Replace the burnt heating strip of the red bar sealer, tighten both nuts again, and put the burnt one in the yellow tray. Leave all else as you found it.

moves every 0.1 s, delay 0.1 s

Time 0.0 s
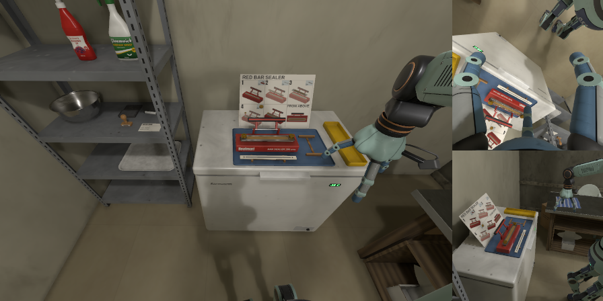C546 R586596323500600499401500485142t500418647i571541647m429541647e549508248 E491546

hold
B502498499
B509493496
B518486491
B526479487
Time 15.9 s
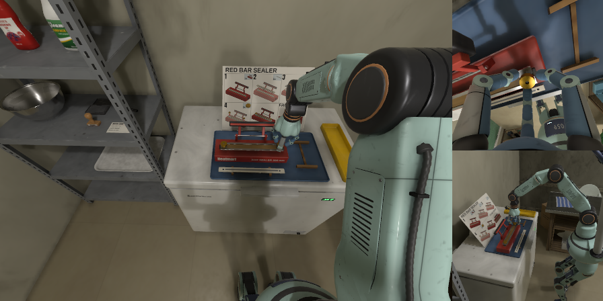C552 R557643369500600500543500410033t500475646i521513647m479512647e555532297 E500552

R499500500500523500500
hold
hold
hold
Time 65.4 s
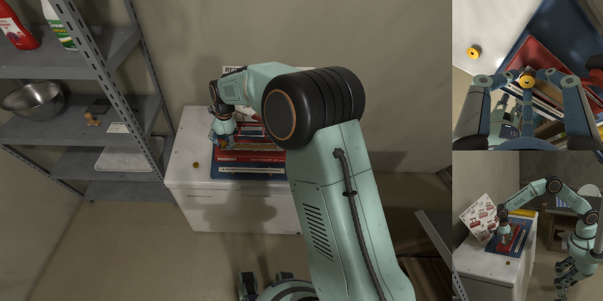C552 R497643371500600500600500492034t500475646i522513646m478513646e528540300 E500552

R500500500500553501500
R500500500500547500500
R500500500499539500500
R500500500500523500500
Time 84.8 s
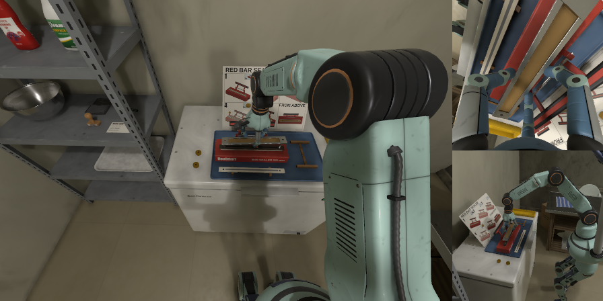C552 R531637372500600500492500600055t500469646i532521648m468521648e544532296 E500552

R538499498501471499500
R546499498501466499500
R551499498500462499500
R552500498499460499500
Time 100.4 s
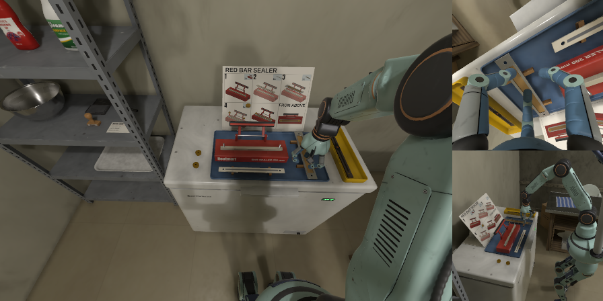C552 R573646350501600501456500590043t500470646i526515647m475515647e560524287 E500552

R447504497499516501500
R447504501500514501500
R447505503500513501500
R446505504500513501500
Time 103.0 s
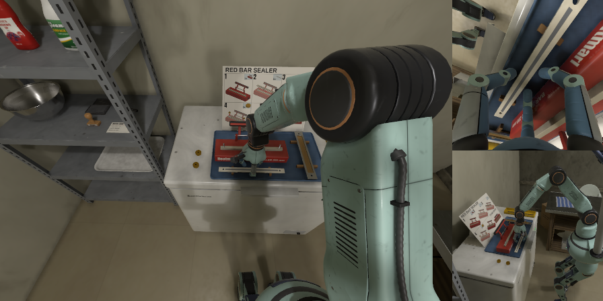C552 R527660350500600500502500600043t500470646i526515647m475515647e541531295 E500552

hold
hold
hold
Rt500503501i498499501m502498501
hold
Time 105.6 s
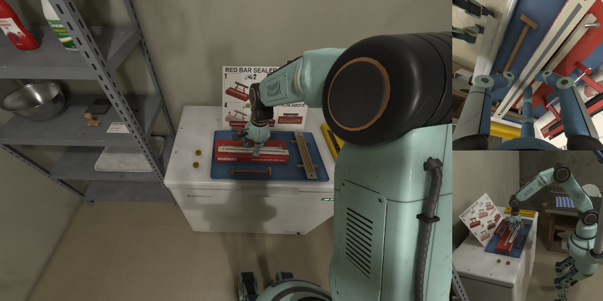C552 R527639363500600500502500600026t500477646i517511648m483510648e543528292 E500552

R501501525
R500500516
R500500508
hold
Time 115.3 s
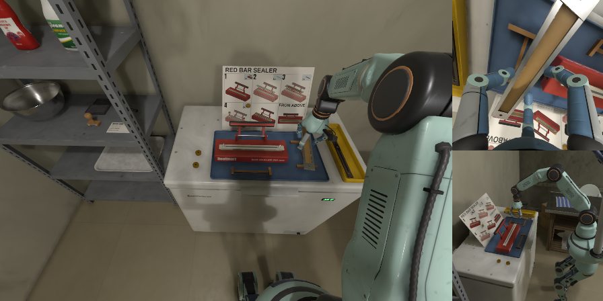C552 R578638371501600501405500530055t500468647i532520648m468520647e563532296 E500552

R450497499499541501500
R450499500500542501500
R449501499500543501500
R450500499500542501500
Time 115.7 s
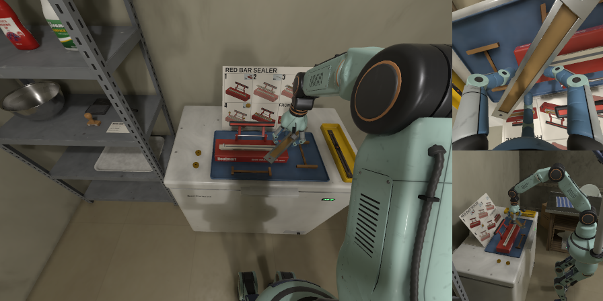C552 R556638370501600500441500581055t500468647i532520648m468520647e554530295 E500552

R449500501500541501500
R451500502500537501500
R458501503500528501500
R466502504500519501500
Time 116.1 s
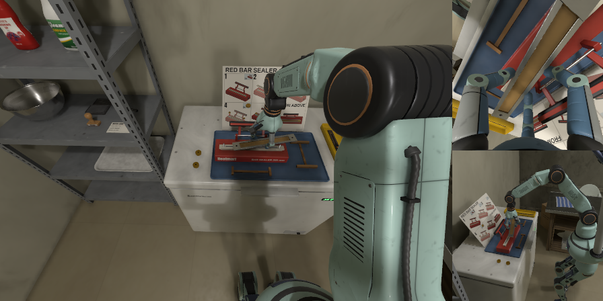C552 R535638371501600500490500600055t500468647i532520648m468520647e546532296 E500552

R475501504500512501500
R484500503500506501500
R492500502
hold
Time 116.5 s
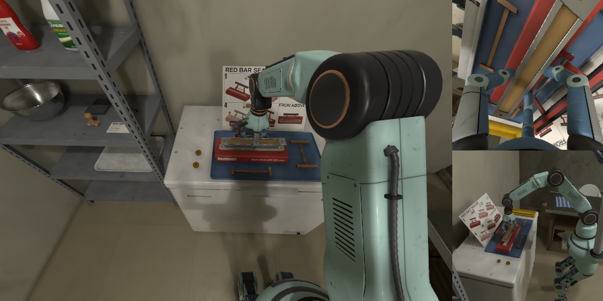C552 R527639372500600500502500600055t500468647i532520648m468520647e542534297 E500552

R500500500500500500500
hold
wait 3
R501502499
R501504498
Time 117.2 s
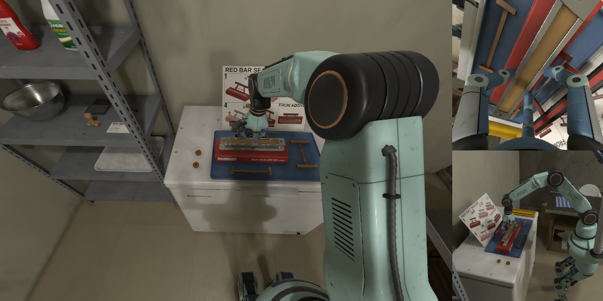C552 R527639372500600500502500600055t500468647i532520648m468520647e542534297 E500552

R501506499
R500507500
R500508500
R500507500
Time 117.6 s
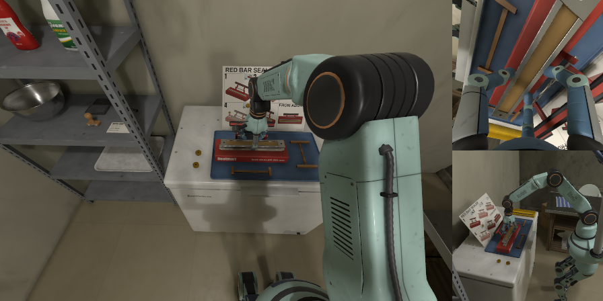C552 R527643372500600500502500600055t500468647i532520648m468520647e542535298 E500552

R500507500
R500508500
R500508500
R500506500
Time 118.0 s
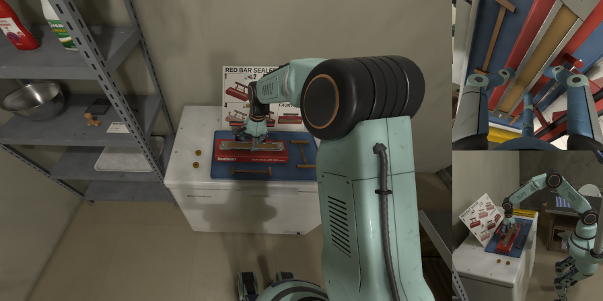C552 R527646372500600500502500600055t500468647i532520648m468520647e542536300 E500552

R500503500
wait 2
Rt500499500i500498500m500498500
R500500501t500499500i500499500m500499500
R500500502t500498500i502501500m498501500
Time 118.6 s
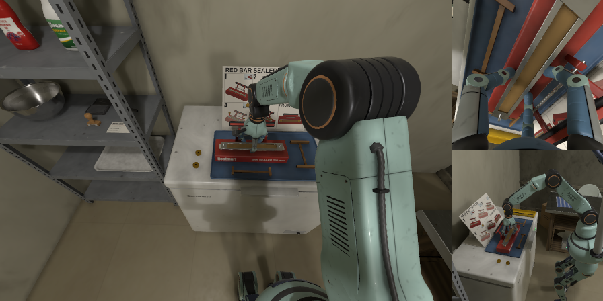C552 R527647372500600500502500600056t500466647i532520648m468520647e542537300 E500552

R500499502t500497500i504503500m496503500
R500492501t500493500i506503500m494503500
R499483499500497500500t500493499i503501499m497501499
R495475496500489500500t500496500i501499499m499499500
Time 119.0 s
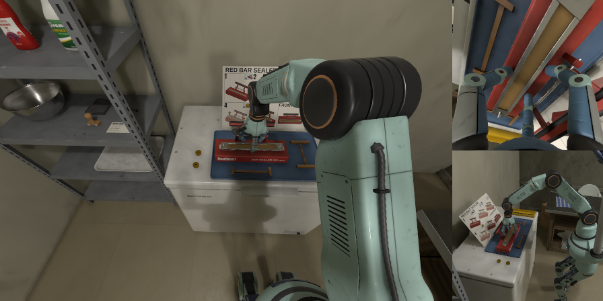C552 R527643372500600500500500600067t500460647i536522648m464522647e542535299 E500552

R487472495500480500500t500499500
R470480497500469500500
R455491500500460500500
R449499502500457499500
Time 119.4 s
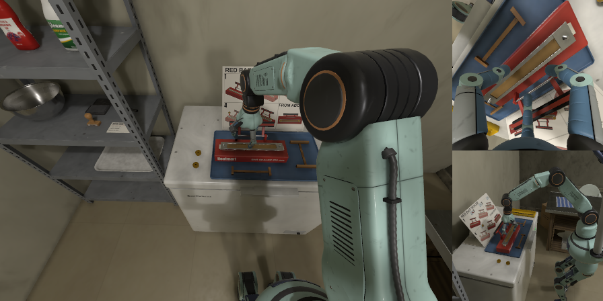C552 R515635371500600500457500590067t500459647i536521647m464521647e537533296 E500552

R449501503500457499500
R449501503500457500500
R448502503500456500500
R448503503500456500500
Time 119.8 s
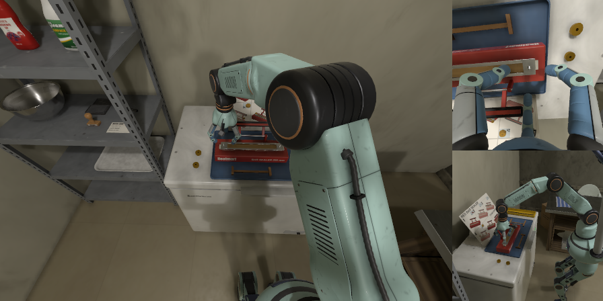C552 R492635372501600500410501544067t500459647i536521647m464521647e526540299 E500552

R450505503500456501500
R454514502500455501500
R460523502500457500500
R472529502501465500500
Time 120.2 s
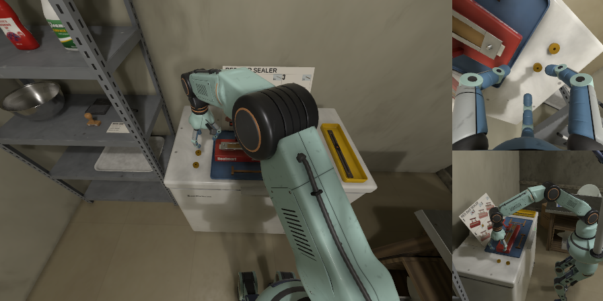C552 R472641373500600499402500479067t500459647i536521647m464521647e515551303 E500552

R484531501501474500500
R493525500500483501500
R497516500500490501500
R499508501
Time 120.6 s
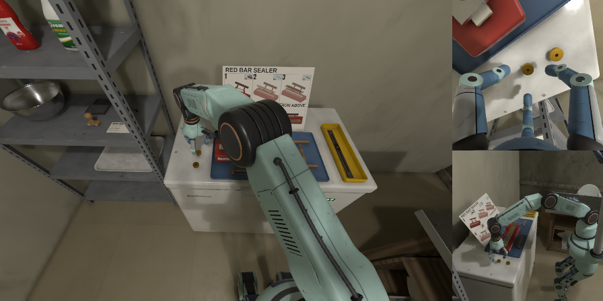C552 R468652373500600500412500452067t500459647i536521647m464521647e512558305 E500552

R500503500501499500500
hold
R500499500500500500500
hold
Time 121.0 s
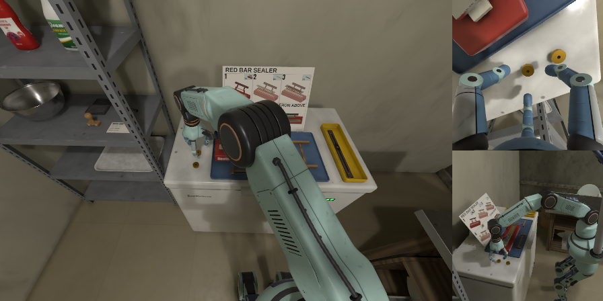C552 R467653373500600500413500451067t500459647i536521647m464521647e512558305 E500552

hold
hold
R500504500t500505500i495497500m505497500
R500508500
R500509500t500505500m505497500
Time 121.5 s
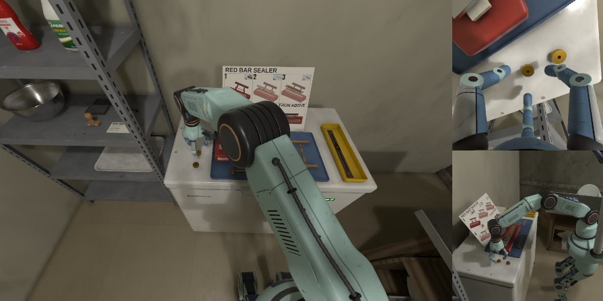C552 R467654373500600500413500451060t500462647i533519647m467519647e511559305 E500552

R500509501t500505500i495497500m505497500
R500509501t500505500i495497500m505497500
R500509500t500505500i495497500m505497500
R500509500t500505500i495497500m505497500
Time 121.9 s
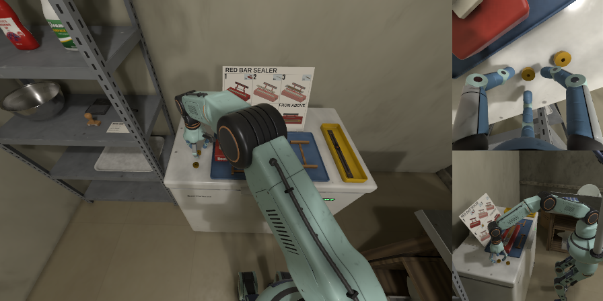C552 R467658373500600500413500451047t500468647i527516647m473516647e511561306 E500552

R500509500t500505500i495497500m505497500
R499509500t500505500i495497500m505497500
R499508500t500505500i495497500m505497500
R500504500t500505500i495497500m505497500
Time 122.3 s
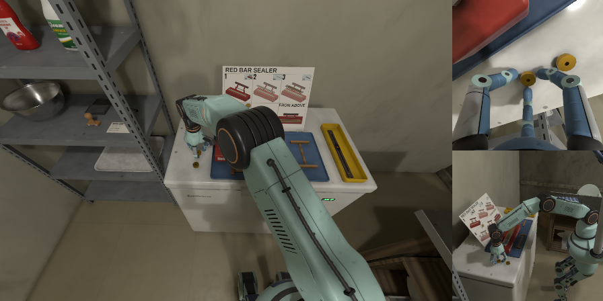C552 R467662373500600500413500451034t500474647i522513647m478513647e510563307 E500552

Rt500505500i495497500m505497500
R500500500t500505500i495497500m505497500
Rt500505500i495497500m505497500
Rt500503500i499499499m503498499
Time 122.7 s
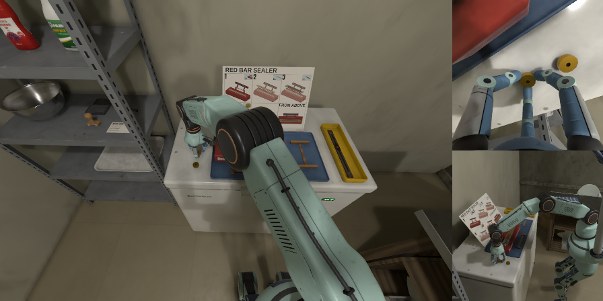C552 R467662373500600500413500451024t500480647i517510648m483510648e510563307 E500552

Rt500503498i495497497m506497497
Rt500506497i491494495m510494495
Rt500509495i487493493m512493493
Rt500509496i488494494
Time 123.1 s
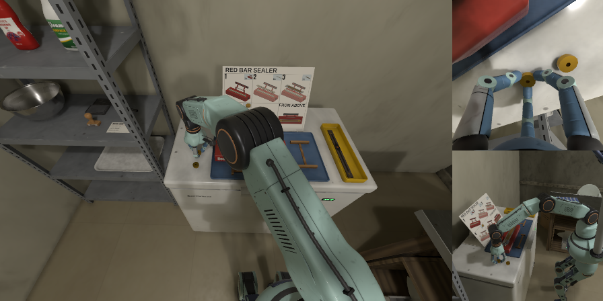C552 R467662373500600500413500451022t500480646i517509646m484509647e510563307 E500552

hold
hold
R500492500500499500500
R500484500500498500500
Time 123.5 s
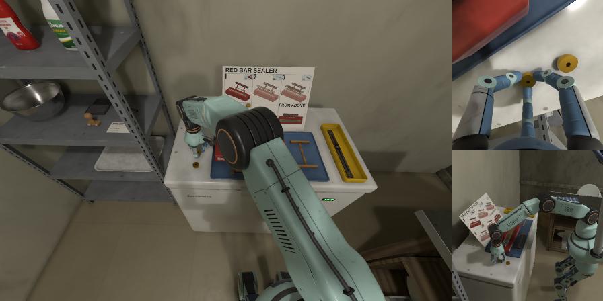C552 R467661373500600500413500451022t500481646i517509646m484509646e511563306 E500552

R500474500500493500500
R501466500500487500500
R503459499500481500500
R508456499500476500500
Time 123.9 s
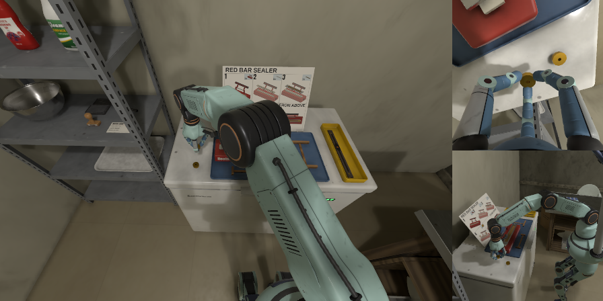C552 R468647373500600500424500435022t500481646i517509646m484509646e513556304 E500552

R519459498500467499500
R531467497500459499500
R539480495500456499500
R543491495500457500500
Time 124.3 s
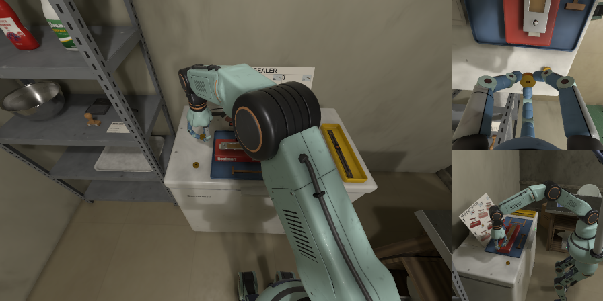C552 R480633372500600500471500404022t500481646i517509646m484509646e521544299 E500552

R540498495500463500500
R533501496500469499500
R523501497500478499500
R515500498500486499500
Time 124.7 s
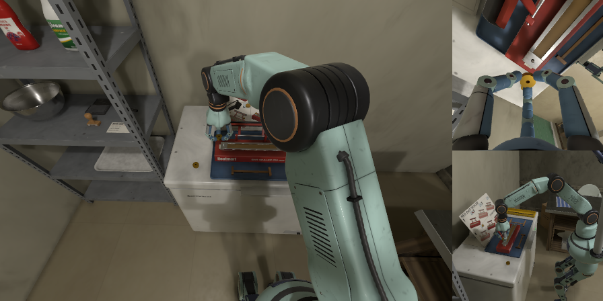C552 R495633370500600500518500402022t500481646i517509646m484509646e528537297 E500552

R508500499500493499500
hold
hold
hold
hold
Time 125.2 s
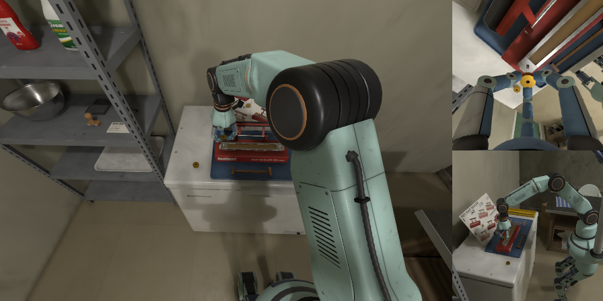C552 R497633370500600500524500403022t500481646i517509646m484509646e529536297 E500552

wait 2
R500507501
R501513501
R501515501
R500514501
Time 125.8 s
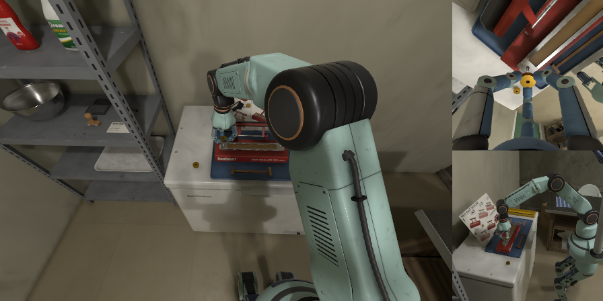C552 R497636370500600500524500403022t500481646i517509646m484509646e529538298 E500552

R500512501m511495495
R500510500
R500509500
R500508500
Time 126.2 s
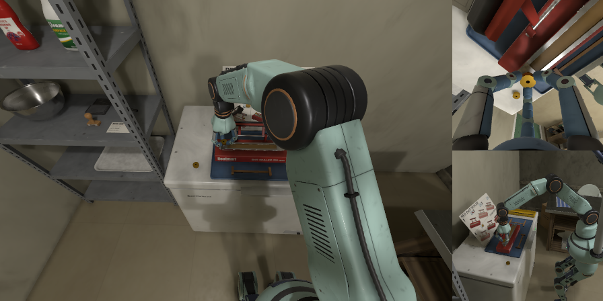C552 R497642371500600500524500403022t500481646i517509646m484509646e528540299 E500552

R500505500500505501500
R500502500500512501500
R500502500500524500500
R500501500500536500500
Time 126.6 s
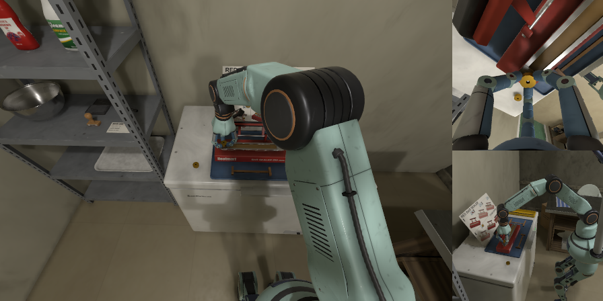C552 R497643371500600500511500401021t500481646i517509646m485510646e528540300 E500552

R499501501499545500500
R499502501499550501500
R500502501500553501500
R500501501500554500500i487496495m509492495
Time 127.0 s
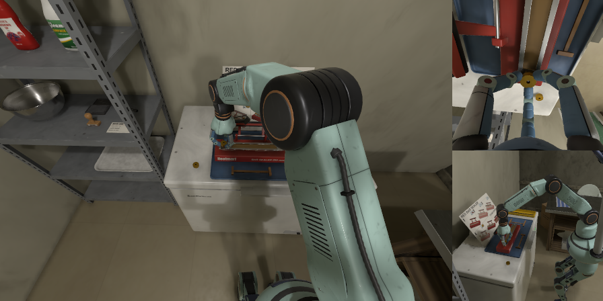C552 R497643371500600500446500416022t500481646i518509646m485511646e528540300 E500552

R500501501500554500500
R500501501500553501500
R500501501500554501500
R500501501500554500500
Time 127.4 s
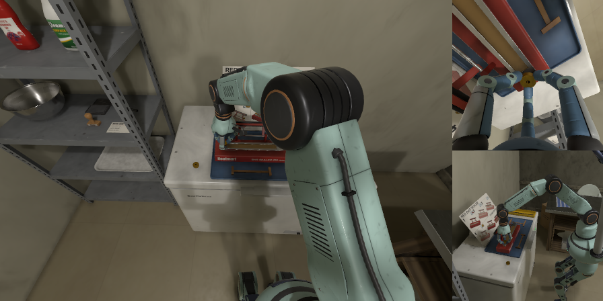C552 R497643371500600500402500481022t500481646i517509646m485510646e528540300 E500552

R500501501499554500500
R500501502500554501500
R500501501500554501500
R500501501500553501500i486496495
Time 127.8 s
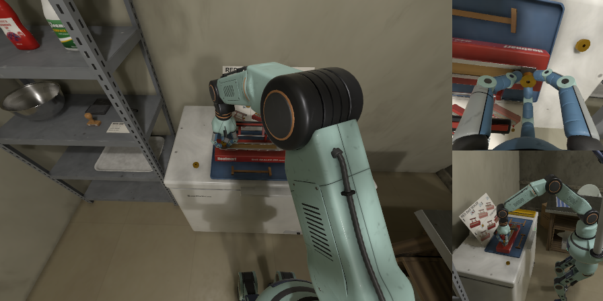C552 R497643371500600500418500558022t500481646i517509646m485509646e528540300 E500552

R501501501500553500500
R501501501500554500500
R501501501500554501500
R501501501500554501500
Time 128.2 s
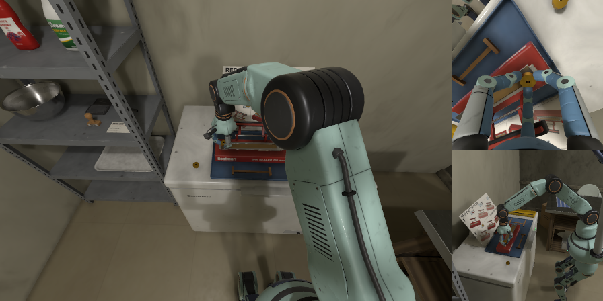C552 R497643371500600500484500599021t500480646i517509647m485509646e529540300 E500552

R501501501500553500500
R501501500500553500500
R501501500500554500500
R501501500500553501500
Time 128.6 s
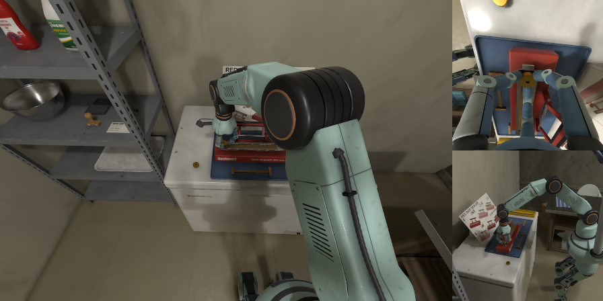C552 R497643371500600500560500580022t500480646i517509647m485509646e529540300 E500552

R500501500500554501500
R500501500499554500500
R500501500499553500500
R500501500500554500500
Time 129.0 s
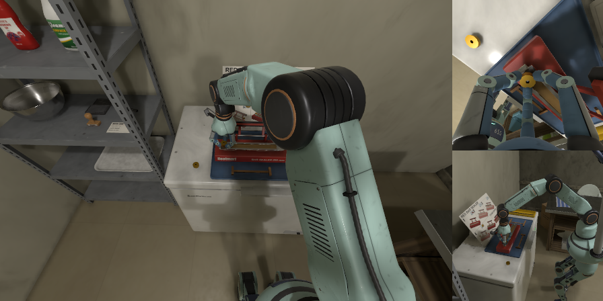C552 R497643371500600500599500513021t500480646i516509647m484509646e528540300 E500552

R500501500500553500500
R500501500500553500500
R500501500500548501500
R500501500500540501500
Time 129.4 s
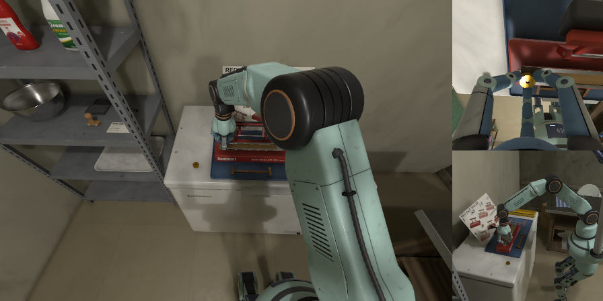C552 R497643371500600500579500439022t500480646i516509647m484509646e528540300 E500552

R500501500500524500500
hold
R500501500500502500500
hold
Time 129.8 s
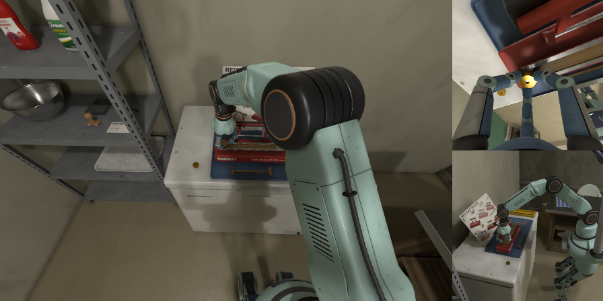C552 R497643371500600500558500419022t500480646i516510647m484509646e528540300 E500552

Rt500506498i491496496m508496497
R500501500500498500500t500502499i497499499m503499499
R500501500500494500500t500499500i501501500m499500500
R500501500500485500500t500497500i503502500m497501500
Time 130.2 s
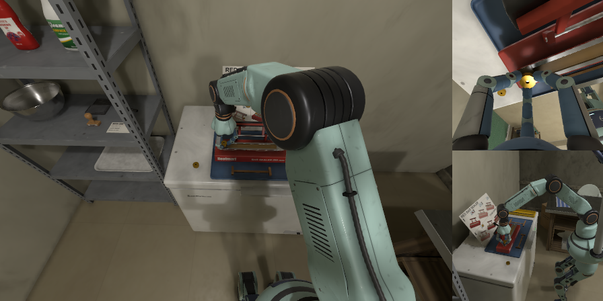C552 R497643371500600500560500420023t500480646i516510647m483509647e528540300 E500552

R500501500500474500500t500496500i504502500m497502500
R500500500500461499500
R500499500500451499500t500499500
R499499500500447500500i502501500m498502500
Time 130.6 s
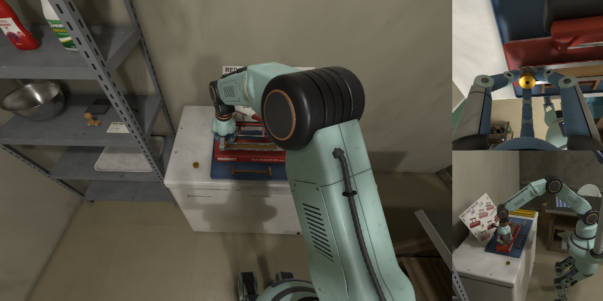C552 R497643371500600500590500456031t500476646i520512647m480511647e528540300 E500552

R500499501500446500500t500499500
R500500501500446500500
R500500500500446500500
R500500500500446499500
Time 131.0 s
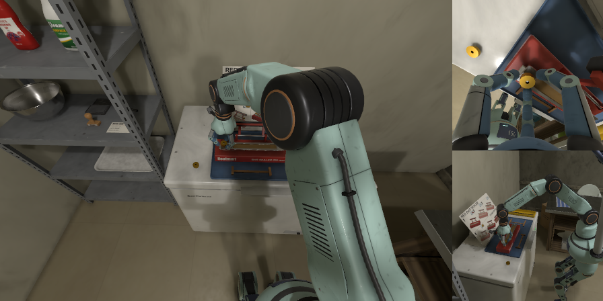C552 R497643371500600500594500535034t500475646i521513647m478512647e528540300 E500552

R501500500501445499500
R500500500500446500500
R500499500500446500500
R500500500500446500500
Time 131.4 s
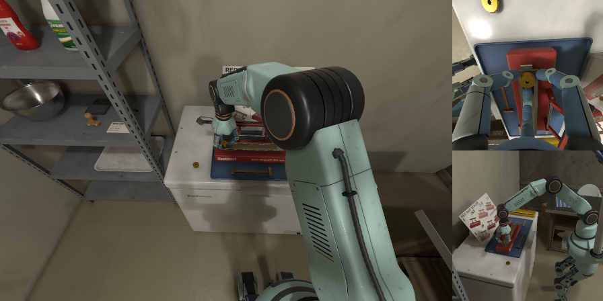C552 R497643371500600500538500592034t500475646i521513647m478512647e528540300 E500552

R500500500500445500500
R500500500500445499500
R500500500500445499500
R500500500500446500500
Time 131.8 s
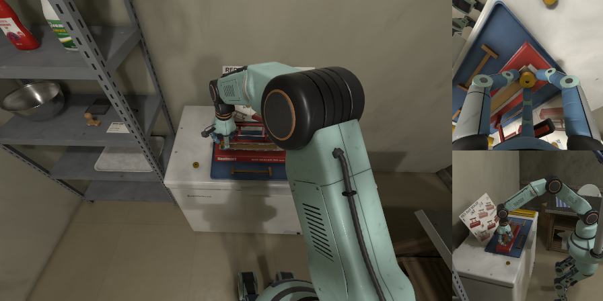C552 R497643371500600500457500590034t500475646i521513647m478512647e528540300 E500552

R500500500500447500500
R500500500501446500500
R500500500501445499500
R500500500500446499500
